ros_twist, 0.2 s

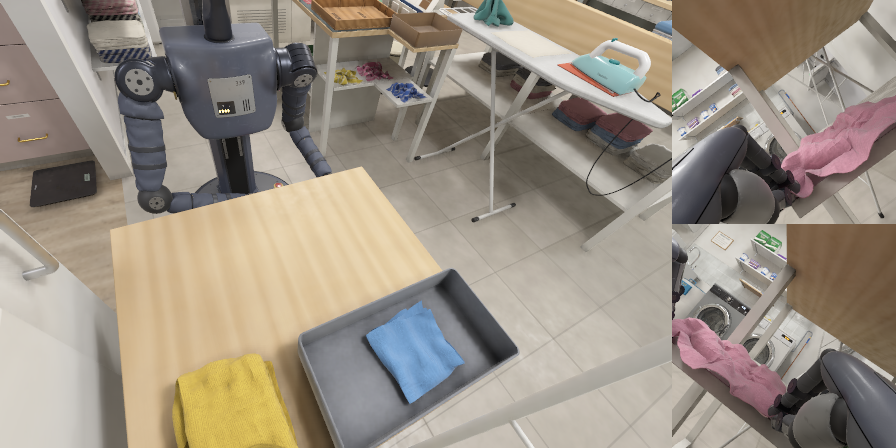R 423 76 477, 72 24 -64, 61 20 76, 0, tips 13 42 124, 21 48 125, 5 48 126, -12 47 122, -27 49 109. L 430 263 477, 75 -12 -65, -64 11 -76, 0, tips 13 -44 123, 22 -49 125, 4 -49 126, -13 -47 122, -28 -49 109. Base. Camera 1006 -160 1389, -52 36 -77, 44 89 12

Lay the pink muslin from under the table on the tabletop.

right_twist: {linear: {x: -0.027, y: -0.007, z: 0.061}, angular: {x: -0.14, y: 0.42, z: 0.07}}
right_gripper: {position: 0.000}
right_thumb: {thumb_x: 0.000, thumb_y: 0.000, thumb_z: 0.000}
right_index: {index_x: 0.000, index_y: 0.000, index_z: 0.000}
right_middle: {middle_x: 0.000, middle_y: 0.000, middle_z: 0.000}
right_ring: {ring_x: 0.000, ring_y: 0.000, ring_z: 0.000}
right_little: {little_x: 0.000, little_y: 0.000, little_z: 0.000}
left_twist: {linear: {x: -0.031, y: 0.008, z: 0.057}, angular: {x: 0.13, y: 0.42, z: -0.27}}
left_gripper: {position: 0.000}
left_thumb: {thumb_x: 0.000, thumb_y: 0.000, thumb_z: 0.000}
left_index: {index_x: 0.000, index_y: 0.000, index_z: 0.000}
left_middle: {middle_x: 0.000, middle_y: 0.000, middle_z: 0.000}
left_ring: {ring_x: 0.000, ring_y: 0.000, ring_z: 0.000}
left_little: {little_x: 0.000, little_y: 0.000, little_z: 0.000}
cmd_vel: {linear: {x: 0.000, y: 0.000}, angular: {z: 0.00}}
